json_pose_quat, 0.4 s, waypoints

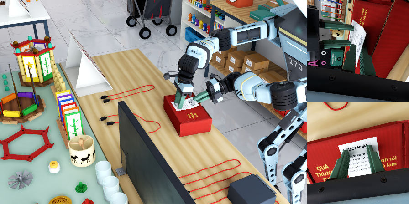R 685 -123 88, 18 -1 -98, -8 -100 0, 35. L 595 -120 89, 94 -5 -34, -34 2 -94, 10. Base. Camera 1275 1060 987, -30 -77 -56, -93 36 1
{"right": {"position": [0.685, -0.123, 0.088], "rotation": [0.004, 0.995, -0.038, 0.089], "gripper": 0.035}, "left": {"position": [0.595, -0.120, 0.089], "rotation": [0.395, -0.562, 0.595, -0.417], "gripper": 0.010}, "base": [0.000, 0.000, 0.000]}

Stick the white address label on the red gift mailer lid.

{"right": {"position": [0.685, -0.123, 0.084], "rotation": [0.003, 0.995, -0.038, 0.088]}, "left": {"position": [0.556, -0.118, 0.094], "rotation": [0.394, -0.563, 0.595, -0.416]}}
